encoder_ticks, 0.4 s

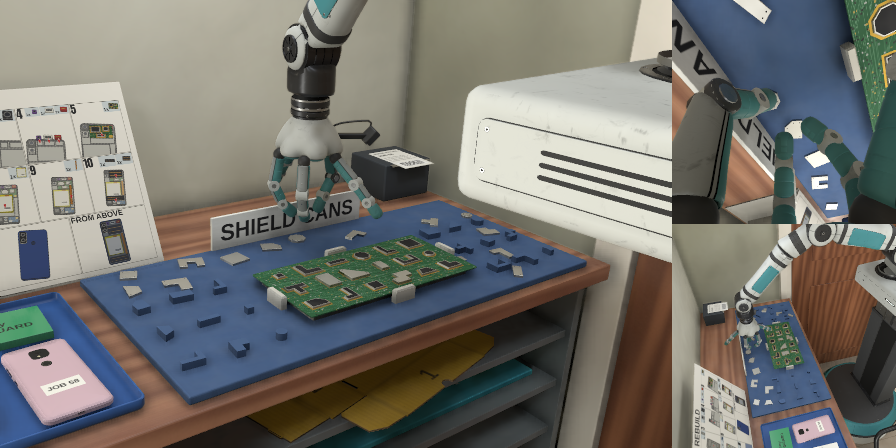R joints 11 67 71 0 43 -104, 690 -127 75, 0 0 -100, -5 100 0, 32, tips 0 -24 147, 113 -37 129, 14 19 147, -14 19 147, -113 -36 129. Torso joints 888. Base. Camera -129 623 474, 66 -66 -36, -69 -72 5
2178,2805,2856,2047,2533,860,32,0,-24,147,113,-37,129,14,19,147,-14,19,147,-113,-36,129,888,0,0,2048

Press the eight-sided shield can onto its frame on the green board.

2176,2888,2754,2051,2548,766,32,0,-24,147,113,-37,129,14,20,147,-14,20,147,-113,-37,129,888,0,0,2048
